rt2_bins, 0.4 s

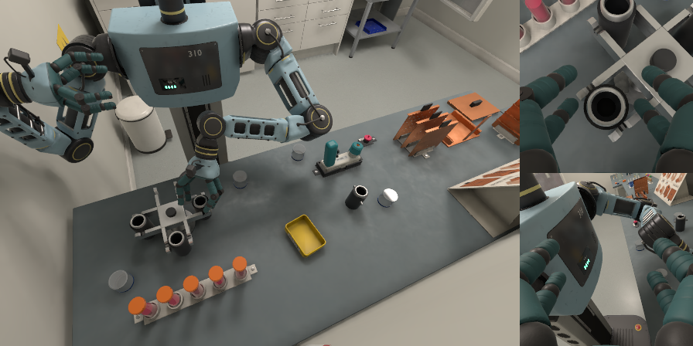R 225 -175 1187, -18 97 -16, 95 13 -29, 85, tips 19 -51 131, 19 51 131, -19 51 131, -19 -51 131. L 419 -30 915, 57 -33 -75, -51 -86 0, 58, tips 19 40 132, 19 -35 132, -19 -37 132, -19 37 132. Base. Camera 770 40 1541, -54 16 -82, 23 97 4

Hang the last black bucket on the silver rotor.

0 128 128 128 128 128 128 61 128 128 128 128 128 128 128 128 128 128 128 128 128 128 150 128 128 128 61 128 128 128 128 127 128 128 127 128 128 129 128 128 128 128
